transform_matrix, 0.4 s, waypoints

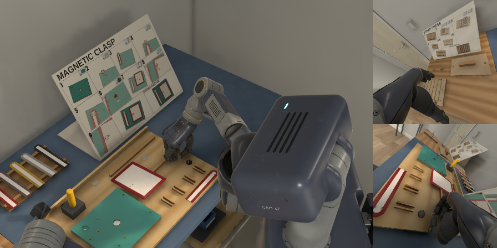R 228 -648 8, 2 2 -100, 82 57 3, 4, tips 18 33 106, 18 60 108, 6 43 70, -10 40 61, -21 40 55. L 547 -42 268, 0 0 -100, -100 0 0, 96, tips 15 12 123, 21 -106 124, 4 -106 125, -13 -107 122, -28 -104 102. Base. Camera 206 420 1167, 0 -73 -69, -100 0 0
right matrix: -0.571 0.820 0.023 0.228 0.821 0.571 0.018 -0.648 0.001 0.029 -1.000 0.008; gripper: 0.004; thumb: 0.018 0.033 0.106; index: 0.018 0.060 0.108; middle: 0.006 0.043 0.070; ring: -0.010 0.040 0.061; little: -0.021 0.040 0.055
left matrix: 0.000 -1.000 -0.003 0.547 -1.000 -0.001 0.002 -0.042 -0.002 0.003 -1.000 0.268; gripper: 0.096; thumb: 0.015 0.012 0.123; index: 0.021 -0.106 0.124; middle: 0.004 -0.106 0.125; ring: -0.013 -0.107 0.122; little: -0.028 -0.104 0.102
base: 0.000 0.000 0.000

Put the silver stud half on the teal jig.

right matrix: -0.564 0.825 0.022 0.231 0.826 0.564 0.019 -0.645 0.003 0.029 -1.000 0.023; gripper: 0.000; thumb: 0.018 0.035 0.105; index: 0.019 0.056 0.106; middle: 0.006 0.044 0.065; ring: -0.010 0.040 0.058; little: -0.021 0.041 0.052
left matrix: 0.000 -1.000 -0.003 0.547 -1.000 0.000 0.003 -0.043 -0.003 0.003 -1.000 0.267
